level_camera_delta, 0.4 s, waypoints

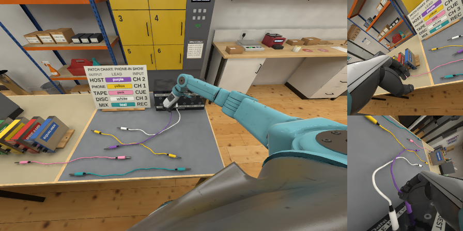R -24 527 524, -2 95 32, -86 15 -48, 0, tips 17 48 123, 25 53 126, 4 55 126. L -533 327 77, 0 100 0, 47 0 -88, 24, tips 15 -28 124, 24 -67 126, 7 -66 125. Base. Head -28 48. Camera 1450, 0 75 67, 100 0 0

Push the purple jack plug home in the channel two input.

R500498505502502501500t502522488i495484493m501485492 L500501502500500500501t500500500i500500500m500500500
